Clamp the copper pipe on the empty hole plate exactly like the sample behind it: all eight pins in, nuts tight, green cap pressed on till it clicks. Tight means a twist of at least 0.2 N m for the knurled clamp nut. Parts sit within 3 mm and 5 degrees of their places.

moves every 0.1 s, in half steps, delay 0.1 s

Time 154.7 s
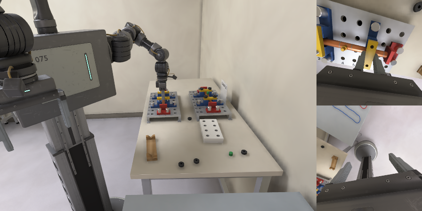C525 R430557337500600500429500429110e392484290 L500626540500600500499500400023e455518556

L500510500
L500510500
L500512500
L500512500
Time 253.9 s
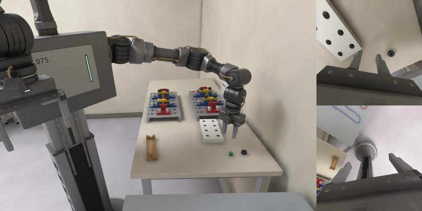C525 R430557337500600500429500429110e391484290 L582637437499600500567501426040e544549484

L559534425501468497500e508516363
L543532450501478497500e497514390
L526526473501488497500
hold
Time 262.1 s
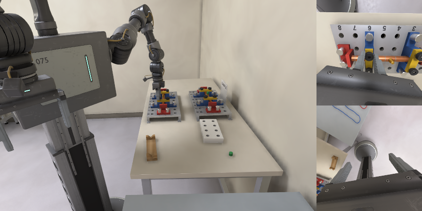C525 R430556337500600500429500429110e391485290 L492625540500600500534500594024e475496548

L499500498500626500500
L499500498500626500500
L499500498498628501500
L499500498498628501500
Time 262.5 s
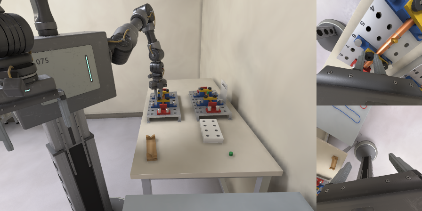C525 R430556337500600500429500429110e391485290 L493625540500600500590500543024e478495546

L499500498500626500500e514498496
L499500498500626500500
L499500498500628500500
L499500498498626501500
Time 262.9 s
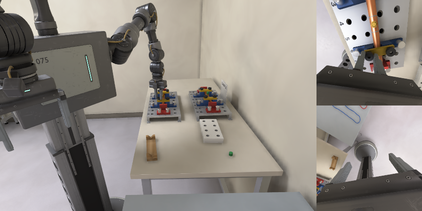C525 R430556337500600500429500429110e391484290 L493626540500600500584500446024e482494545

L499500498500626500500e514498493
L497500499500626500500
L497500499500626500500
L497500499500626500500
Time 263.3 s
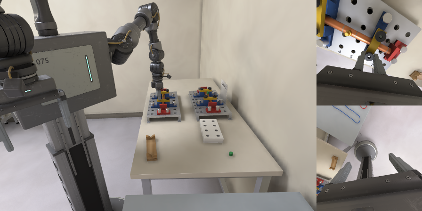C525 R430557337500600500429500429110e391485290 L493626540500600500511500401024e486493543

L497500499501626502500e514500496
L497500499501626502500
L497500499500628500500
L498500501500624500500
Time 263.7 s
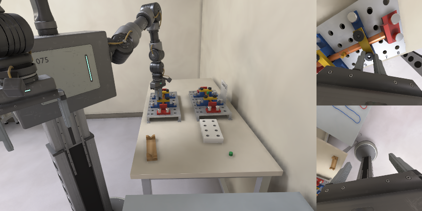C525 R430556337500600500429500429110e391484290 L493626540500600500429500429024e489493542

L498500501500610500500
L498500501500584500515e507500496
L498500501500522500510
L500500500500458500500
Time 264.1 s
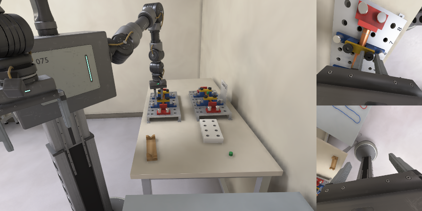C525 R430557337500600500429500429110e391485290 L492626540500600500400500490037e492493540

L500500500500410500500
L500500500500388500500e484500508
L500500500500378500500
L500498500500376500500
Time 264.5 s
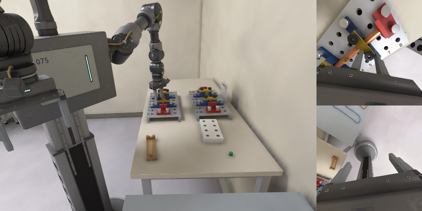C525 R430556337500600500429500429110e391485290 L492626540500600500426500432034e490493541

L500500500500378500500
L500500500500378500500e484502508
L500500500500380500500
L500500500500378500500
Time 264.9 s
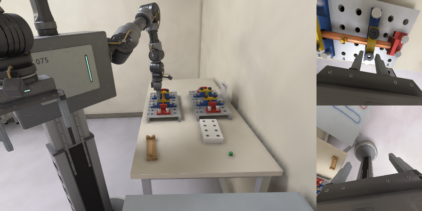C525 R430556337500600500429500429110e391485290 L493626540500600500503500400034e487493543

L499500498500376500500e481504508
L500498500501378502500
L500498500500378500500
L500500500500378500500e481504508
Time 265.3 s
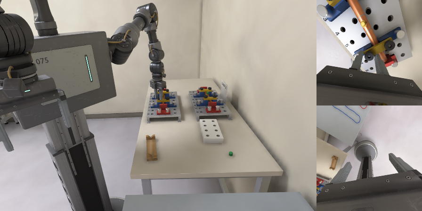C525 R430557337500600500429500429110e391485290 L492626540500600500572500430034e483494544

L499500498500378500500
L500500500500378500500
L500500500500378500500
L500500500500376500500e481506508
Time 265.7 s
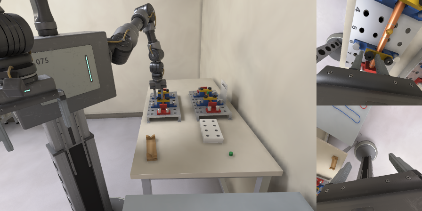C525 R430556337500600500429500429110e391485290 L492626540500600500598500519034e480494546

L500500500500376500500
L500500500500378500500
L500500500500378500500
L500500500500380500500e481506508
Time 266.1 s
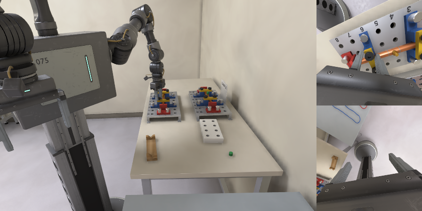C525 R430557337500600500429500429110e391485290 L492626540500600500557500582034e476496547

L500500500500388500500
L500500500498406501500
L498498501498442501500
L500498500500476500500
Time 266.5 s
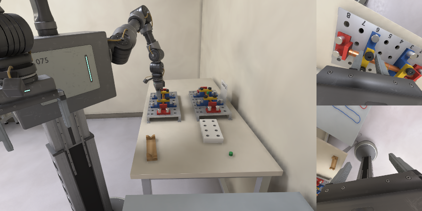C525 R430556337500600500429500429110e391485290 L492626540500600500478500597034e473497548

hold
hold
hold
L499500498500540500466
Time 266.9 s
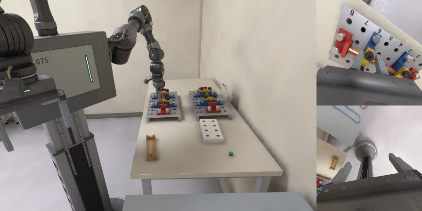C525 R430557337500600500429500429110e391485290 L493626540500600500473500596034e473497548

L499500498500580500500
L498500501500610500500
L498500501500618500500e511496495
L500500500500626500500
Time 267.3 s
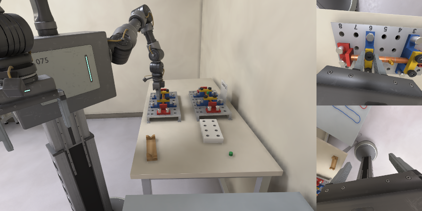C525 R430557337500600500429500429110e391485290 L492626540500600500529500596025e475496548

L500500500500628500500
L500500500500628500500
L499500498500628500500e514496496
L499500498500626500500
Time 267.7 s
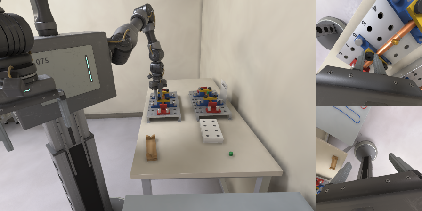C525 R430556337500600500429500429110e391485290 L492626540500600500593501537025e479495546

L499500498500626500500
L499500498500626500500
L499500498500626500500
L499500498500626500500e513498494
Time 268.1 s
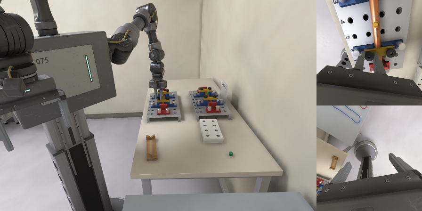C525 R430556337500600500429500429110e391485290 L493626540500600500587501450025e483494545

L499500498500626500500
L499500498500628500500
L499500498498626501500
L499500498498626501500
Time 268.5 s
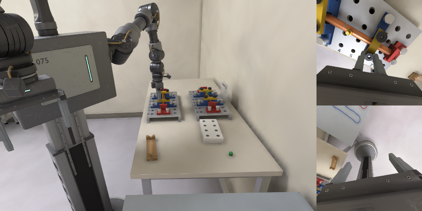C525 R430556337500600500429500429110e391485290 L493626540500600501516501401025e486493543

L499500498498628501500e509500496
L497500499500626500500
L497500499500624500500
L498500501498626501500
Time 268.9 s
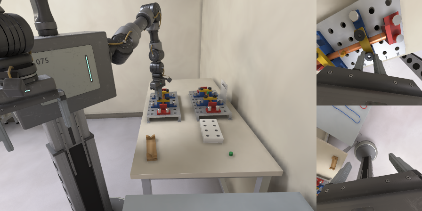C525 R430557337500600500429500429110e391485290 L493626540500600501441501419025e488493542

L500500500498626501500
L500500500500612500500
L500500500501586502515e509502496
L500500500501520502509
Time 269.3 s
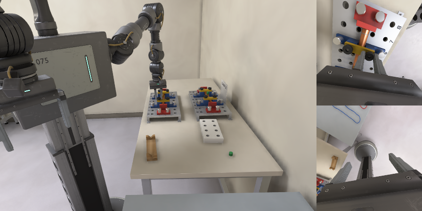C525 R430557337500600500429500429110e391485290 L493626540501600500400501499025e492493540

L500500500500456500500
L498500501500410500500
L497500499500388500500
L499500498500378500500e482502509
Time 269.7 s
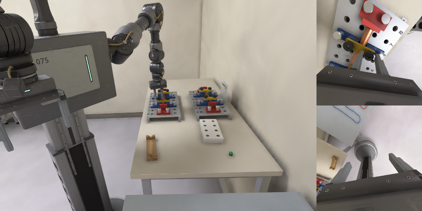C525 R430557337500600500429500429110e391485290 L492626540500600501406500466034e492493541

L500500500500376500500
L501500502500378500500
L498500501500378500500
L500500500500376500500
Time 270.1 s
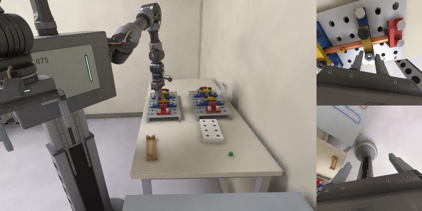C525 R430557337500600500429500429110e391484290 L492626540500600500465500406034e489493542

L499498498500378500500e479502509
L500498500500378500500
L500500500500378500500
L500500500500378500500
